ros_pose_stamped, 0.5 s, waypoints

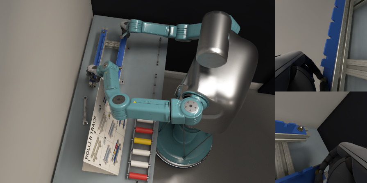R 592 -216 858, -1 2 -100, 78 -63 -2, 1, tips 18 35 106, 18 58 108, 7 43 66. L 616 147 863, 9 30 -95, -96 27 0, 2, tips 19 -34 107, 18 -57 107, 6 -44 66. Base. Camera 110 751 2365, 15 -39 -91, -90 -43 4
right_pose: {position: {x: 0.5922, y: -0.2157, z: 0.8582}, orientation: {x: -0.902, y: -0.431, z: 0.001, w: 0.009}}
right_gripper: {position: 0.0012}
right_thumb: {thumb_x: 0.0177, thumb_y: 0.0345, thumb_z: 0.1059}
right_index: {index_x: 0.0183, index_y: 0.0580, index_z: 0.1078}
right_middle: {middle_x: 0.0066, middle_y: 0.0434, middle_z: 0.0658}
left_pose: {position: {x: 0.6162, y: 0.1473, z: 0.8627}, orientation: {x: -0.595, y: 0.788, z: 0.096, w: 0.128}}
left_gripper: {position: 0.0018}
left_thumb: {thumb_x: 0.0190, thumb_y: -0.0337, thumb_z: 0.1067}
left_index: {index_x: 0.0185, index_y: -0.0575, index_z: 0.1073}
left_middle: {middle_x: 0.0064, middle_y: -0.0435, middle_z: 0.0660}
base: {forward: 0.0000, left: 0.0000, turn_left: 0.000}

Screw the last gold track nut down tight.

right_pose: {position: {x: 0.5902, y: -0.2151, z: 0.8582}, orientation: {x: -0.981, y: -0.192, z: -0.001, w: 0.001}}
right_gripper: {position: 0.0000}
right_thumb: {thumb_x: 0.0187, thumb_y: 0.0421, thumb_z: 0.1019}
right_index: {index_x: 0.0198, index_y: 0.0507, index_z: 0.1039}
right_middle: {middle_x: 0.0066, middle_y: 0.0444, middle_z: 0.0629}
left_pose: {position: {x: 0.6180, y: 0.1488, z: 0.8628}, orientation: {x: -0.594, y: 0.788, z: 0.096, w: 0.129}}
left_gripper: {position: 0.0000}
left_thumb: {thumb_x: 0.0180, thumb_y: -0.0427, thumb_z: 0.1017}
left_index: {index_x: 0.0195, index_y: -0.0504, index_z: 0.1034}
left_middle: {middle_x: 0.0064, middle_y: -0.0446, middle_z: 0.0631}
base: {forward: 0.0002, left: 0.0000, turn_left: 0.000}
